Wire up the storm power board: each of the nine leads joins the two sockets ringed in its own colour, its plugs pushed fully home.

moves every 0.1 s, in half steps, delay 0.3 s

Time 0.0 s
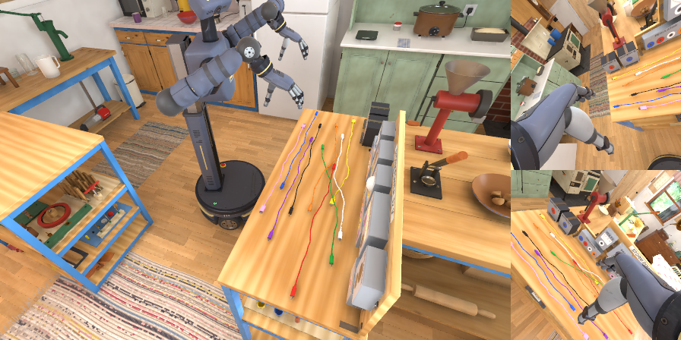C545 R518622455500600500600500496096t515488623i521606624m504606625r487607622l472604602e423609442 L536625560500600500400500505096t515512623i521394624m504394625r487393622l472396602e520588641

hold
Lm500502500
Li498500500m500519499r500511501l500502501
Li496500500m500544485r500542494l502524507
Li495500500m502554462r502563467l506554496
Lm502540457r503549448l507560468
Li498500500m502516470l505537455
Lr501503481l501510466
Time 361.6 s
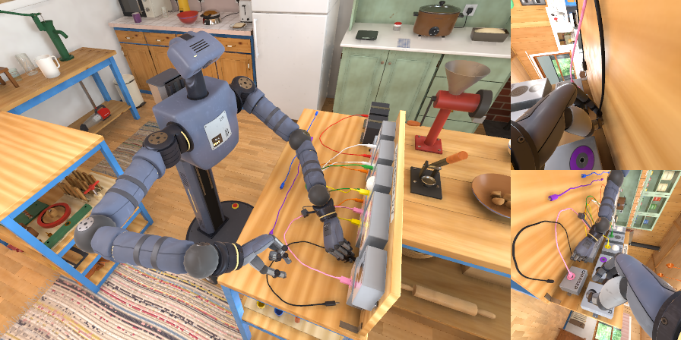C545 R510660321576558469538500593011t515528624i515566626m506543574r490540566l479539559e392638335 L566706349572557461545504589000t514465624i516443626m507456568r490460561l479460555e537677468

R521502473 L465440516t502486496i503515495m500500497r500499498l500499498
R528502472 L476418507t502484495i503516494m500500497l500499498e521466499
R534504471 L482408501502500499500t502489497i502512496m500499498r499499498
R536506474500500500500 L473406502502498499500t502491497i501510496l500499499
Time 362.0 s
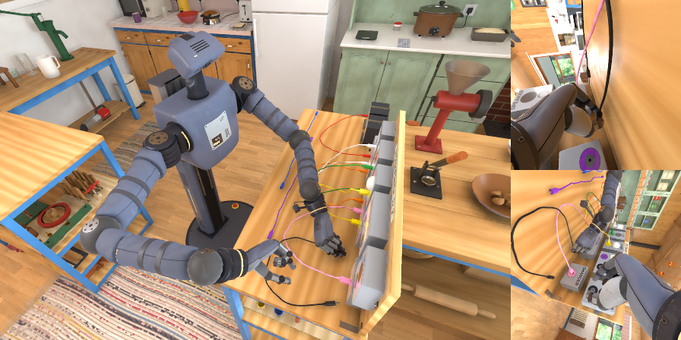C545 R513661317576558469537500593011t515528624i515566626m506543574r490540566l479539559e396638334 L558701353572558461545504589001t514465624i516443625m507456565r490459558l479460553e537680472

R537508480 L455412503502496499500t502493498i501508497r499498499
R536508486 L444414503502494499500r500499500
R534508487 L440418501502492499500t501492498
R530508487 L435424497503492501500
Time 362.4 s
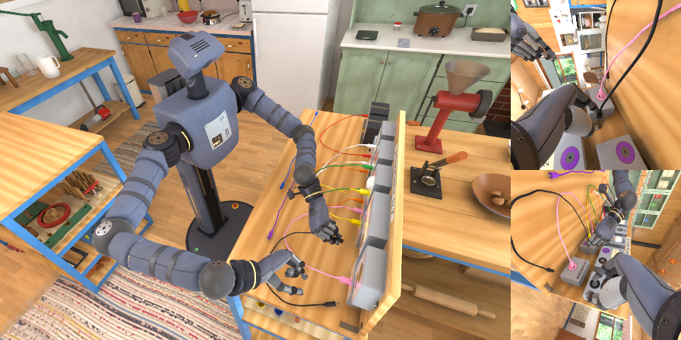C545 R521662311576558470537500593011t515528624i515566626m506543574r490540566l479539559e405639333 L552682354573558462544503590002t514466624i516443626m507455563r490458556l478459551e541672470

R528508488 L442434493504492500500e490448455
R527506491 L487462482503492498500e501446474
R524506493 L540494474e505464488
R522506494 L564512474t501490497
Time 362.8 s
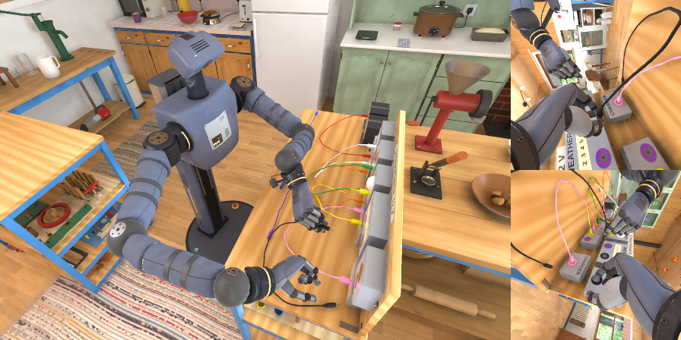C545 R528663308576558470537500593011t515528624i515566626m506543574r490540566l479539559e413640332 L539665354574558467540501592003t515467624i516443625m507455563r490457556l478458551e539665462

R519506493 L559516479
R515504494 L544512483t501491498
R511502496 L530508487t501492498
L515504494
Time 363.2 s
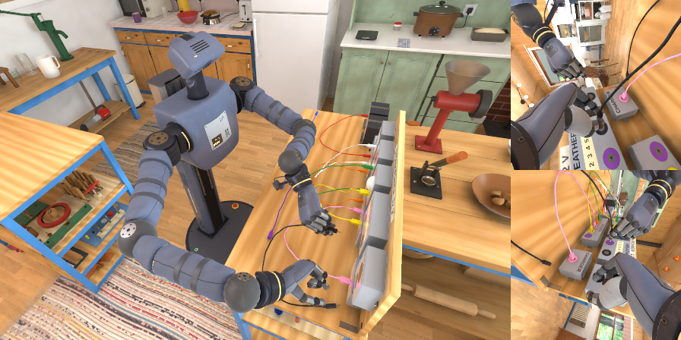C545 R533665306576558470537500593011t515528624i515566626m506543574r490540566l479539559e419641332 L546664349576558470537499593002t515466624i516443626m507455563r490457556l478458551e539657458

hold
hold
hold
hold
